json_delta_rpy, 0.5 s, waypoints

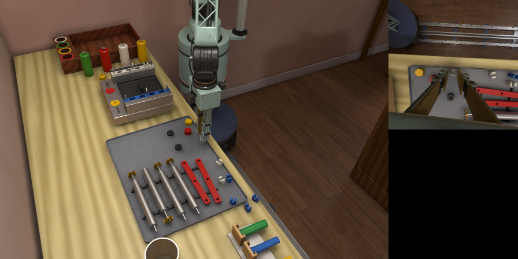R 740 -101 61, 0 0 -100, 97 24 0, 28. Base. Camera 1701 -249 980, -73 8 -68, 11 99 0

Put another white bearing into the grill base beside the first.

{"arm": {"position": {"x": -0.1, "y": -0.1, "z": -18.0}, "rotation": {"roll": 0.0, "pitch": 0.0, "yaw": -0.1}}, "base": {"forward": 0.1, "left": 0.1, "turn_left": 0.0}}
